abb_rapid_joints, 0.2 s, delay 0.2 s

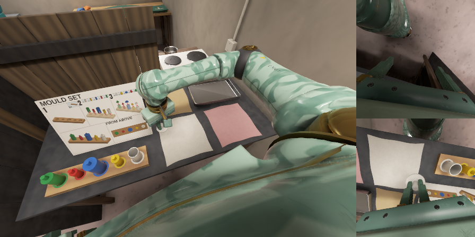R joints 83 31 -90 117 112 -107 107, 377 -93 202, -1 1 -100, -21 98 1, 14. L joints -31 6 19 141 145 136 121, 171 327 65, 0 0 -100, 1 100 0, 110. Torso joints 382. Base. Head -28 55. Camera 114 -34 628, 50 -26 -82, -46 -89 0
T_ROB_R: MoveAbsJ [83.0,31.3,-90.5,116.6,112.3,-107.1,107.4], vmax, fine, tool0;
T_ROB_R: g_MoveTo 14.4;
T_ROB_L: MoveAbsJ [-31.2,5.8,19.0,141.1,145.4,136.2,120.9], vmax, fine, tool0;
T_ROB_L: g_MoveTo 110.0;
Set_torso [382.1];
Set_base [0.0,0.0,0.0];
Set_head [-27.7,55.3];

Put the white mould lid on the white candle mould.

T_ROB_R: MoveAbsJ [83.1,28.4,-91.0,115.0,112.0,-106.8,108.7], vmax, fine, tool0;
T_ROB_R: g_MoveTo 0.3;
T_ROB_L: MoveAbsJ [-31.2,5.8,19.1,141.0,145.5,136.2,120.9], vmax, fine, tool0;
